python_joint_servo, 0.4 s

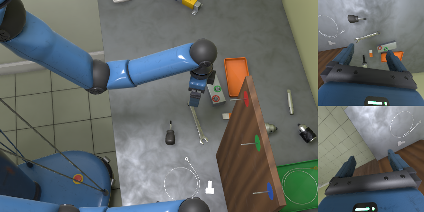R joints -15 31 78 0 -109 15, 595 -81 220, 0 0 -100, 0 100 0, 94. L joints 17 23 92 0 -114 -17, 541 352 221, 0 0 -100, 0 100 0, 94. Torso joints 766. Base. Camera 557 -284 1485, -9 40 -91, 98 21 0
right.servo_j([-0.259, 0.538, 1.362, 0.000, -1.900, 0.259])
right.gripper.move(0.094)
left.servo_j([0.291, 0.394, 1.598, 0.000, -1.992, -0.292])
left.gripper.move(0.094)
torso.move(0.766)
base.move(0.000, 0.000, 0.000)

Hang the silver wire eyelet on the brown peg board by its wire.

right.servo_j([-0.259, 0.539, 1.360, 0.000, -1.899, 0.259])
left.servo_j([0.292, 0.394, 1.596, 0.000, -1.990, -0.292])
base.move(0.007, -0.004, 0.000)
